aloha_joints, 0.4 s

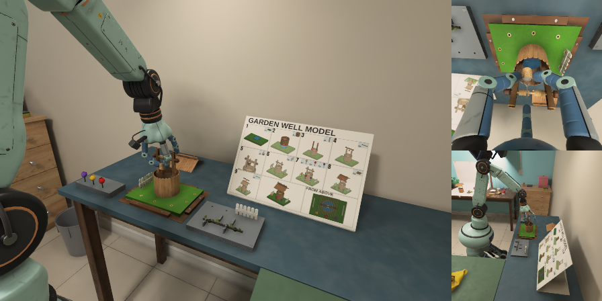R joints -3 -1 122 -8 38 -50, 395 4 142, 19 -6 -98, 52 86 5, 59, tips 0 -19 146, 17 10 146, -65 37 147. Torso joints 184. Base. Camera -148 -398 454, 87 31 -37, 35 -94 4
[-0.056, -0.010, 2.125, -0.136, 0.657, -0.870, 0.42, 0.000, -0.019, 0.146, 0.017, 0.010, 0.146, -0.065, 0.037, 0.147, 0.184, 0.000, 0.000, 0.000]

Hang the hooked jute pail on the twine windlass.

[-0.040, 0.007, 2.085, -0.027, 0.708, -0.940, 0.40, 0.000, -0.017, 0.146, 0.015, 0.007, 0.145, -0.064, 0.037, 0.147, 0.184, 0.000, 0.000, 0.000]
